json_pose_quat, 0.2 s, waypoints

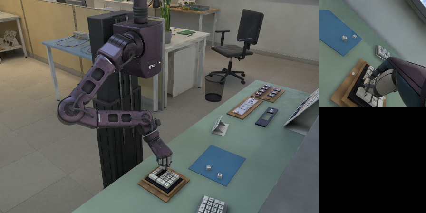R 323 -245 817, 4 -1 -100, 98 -17 4, 4, tips 13 27 105, 13 52 106, 6 37 59, -8 34 53, -18 34 47. Base. Camera 735 -940 1502, -47 75 -47, 85 53 1
{"arm": {"position": [0.323, -0.245, 0.817], "rotation": [0.015, 0.765, 0.644, 0.012], "gripper": 0.004, "thumb": [0.013, 0.027, 0.105], "index": [0.013, 0.052, 0.106], "middle": [0.006, 0.037, 0.059], "ring": [-0.008, 0.034, 0.053], "little": [-0.018, 0.034, 0.047]}, "base": [0.000, 0.000, 0.000]}

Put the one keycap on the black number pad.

{"arm": {"position": [0.324, -0.245, 0.813], "rotation": [0.015, 0.762, 0.647, 0.012], "gripper": 0.000, "thumb": [0.013, 0.033, 0.104], "index": [0.014, 0.046, 0.105], "middle": [0.005, 0.037, 0.060], "ring": [-0.008, 0.033, 0.054]}}
